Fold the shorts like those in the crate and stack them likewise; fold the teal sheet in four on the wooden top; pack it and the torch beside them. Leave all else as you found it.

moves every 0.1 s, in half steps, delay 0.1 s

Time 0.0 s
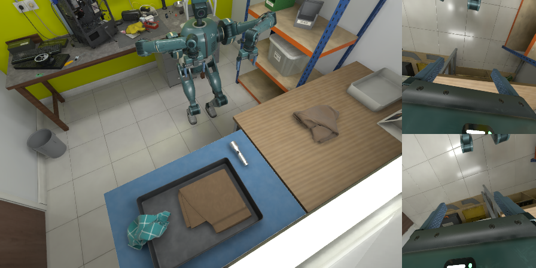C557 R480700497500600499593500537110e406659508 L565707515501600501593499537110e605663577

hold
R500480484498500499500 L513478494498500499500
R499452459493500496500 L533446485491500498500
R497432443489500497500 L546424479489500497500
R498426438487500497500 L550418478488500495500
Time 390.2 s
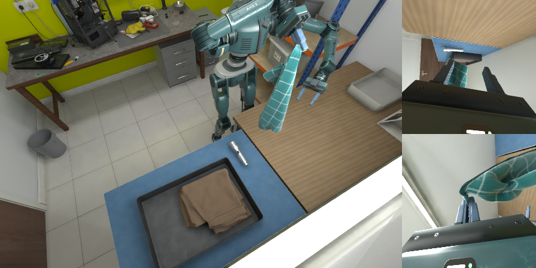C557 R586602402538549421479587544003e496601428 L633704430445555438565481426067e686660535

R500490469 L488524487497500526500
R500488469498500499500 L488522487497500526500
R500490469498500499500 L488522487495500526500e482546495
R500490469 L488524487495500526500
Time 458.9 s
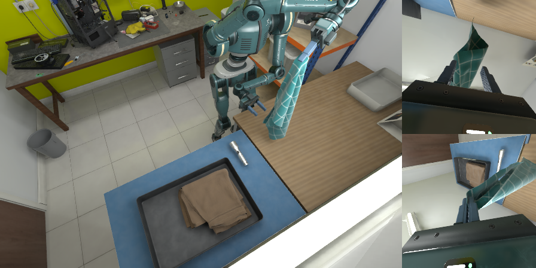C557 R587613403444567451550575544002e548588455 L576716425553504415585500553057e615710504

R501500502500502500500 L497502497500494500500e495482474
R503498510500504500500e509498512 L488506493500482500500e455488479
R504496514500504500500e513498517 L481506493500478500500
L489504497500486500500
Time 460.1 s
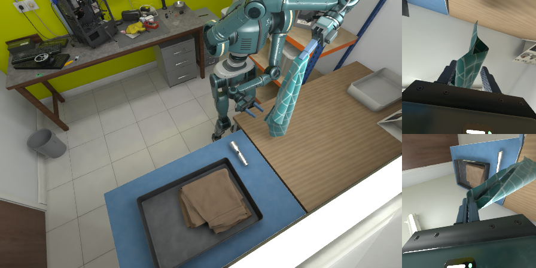C557 R588613405443567452551575543002e550587458 L573717423563503423577500563057e606706498

hold
hold
hold
hold
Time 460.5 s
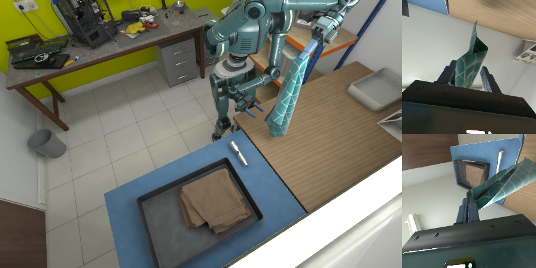C557 R588613405443567452551575543002e550587458 L573717423563503423577500563057e606706498

hold
hold
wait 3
L513498488500498500500
L524498475500494500500e499500498
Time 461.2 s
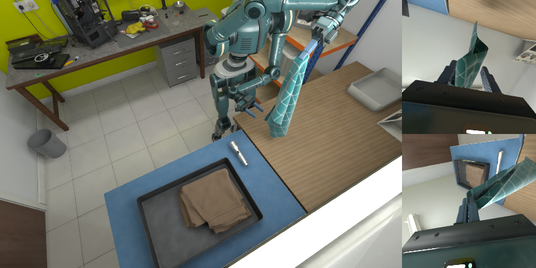C557 R588613405443567452551575543002e550587458 L573717423563503423577500563057e606706498

L530498467500492500500e496500501
L529498469502492499500
L529498471502492499500
L528498474501492502496
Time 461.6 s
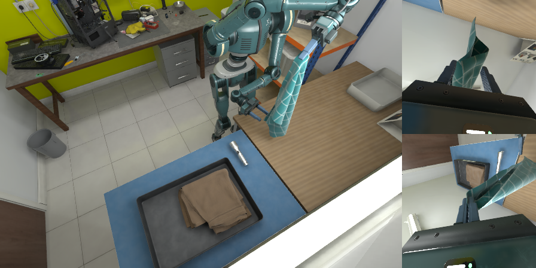C557 R588613405443567452551575543002e550587458 L580716416568504427574499568057e605706498

L529498476501492502500
L527498478501492502472
L518500489
hold
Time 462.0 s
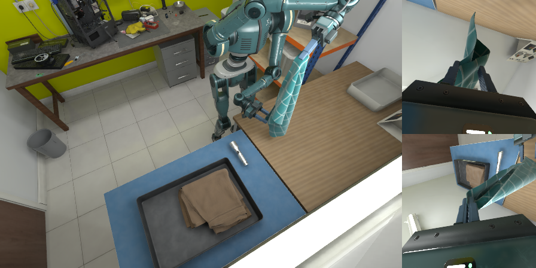C557 R588613405443567452551575543002e550587458 L586716411572505431569500572039e605704495

hold
hold
L500500500502500499473
L502500501
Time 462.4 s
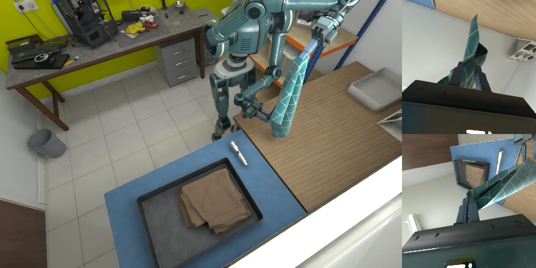C557 R588613405443567452551575543002e550587458 L586716411572505431570500572023e605704495

hold
hold
hold
hold
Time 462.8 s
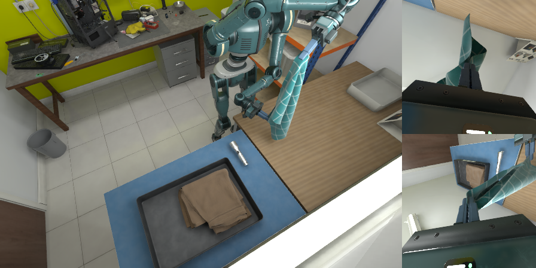C557 R588613405443567452551575543002e550587458 L586716412572505431570499572002e606704495

hold
hold
hold
hold
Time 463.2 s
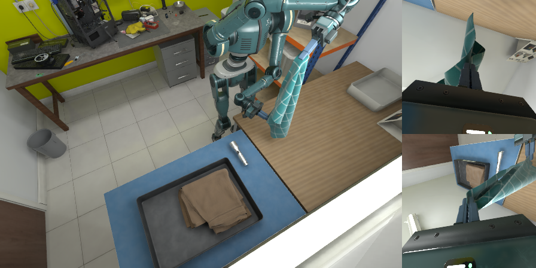C557 R588613405443567452551575543002e550587458 L586716412572505431570499572002e606704495

hold
hold
hold
hold
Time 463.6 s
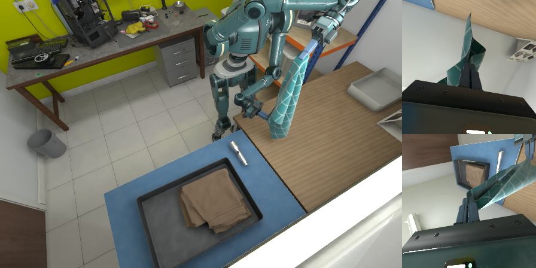C557 R588613405443567452551575543002e550587458 L586716412572505431570499572002e606704495

hold
hold
hold
hold
hold
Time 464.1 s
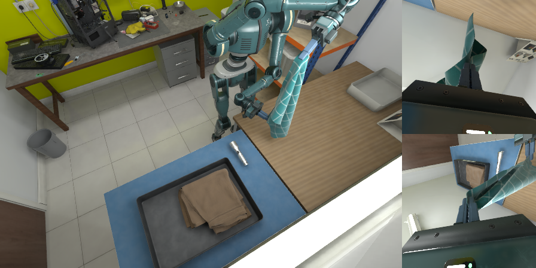C557 R588613405443567452551575543002e550587458 L586716412572505431570499572002e606704495

hold
hold
hold
hold
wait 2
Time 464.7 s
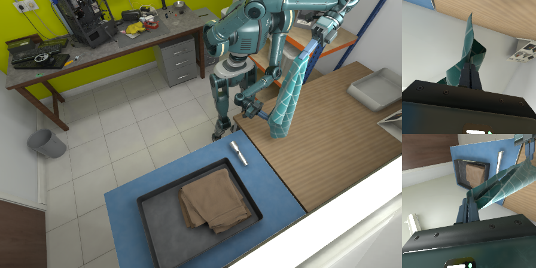C557 R588613405443567452551575543002e550587458 L586716412572505431570499572002e606704495

hold
R498502499499496498500 L511498503498514501500
R497506497501490498500 L522494506498528501500
R498506499502486499500 L529492509500534500500e598510525
R498504499502486499500 L527492507500536500500e598502523
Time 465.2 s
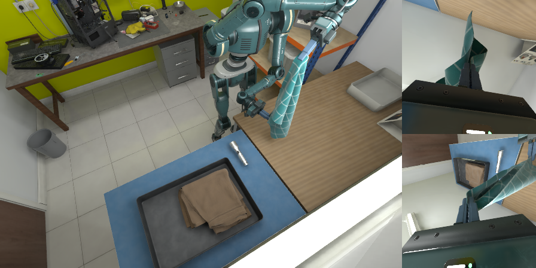C557 R587613404445567450550574545002e547586458 L588716412565505424576500565002e614706498

R495504497501486498500 L525492508500536500500e596496525
R495506495501486498500 L525492510498536501500
R497506497501486498500 L525492510498536499500
R497506497502486499500 L525494510499534498500
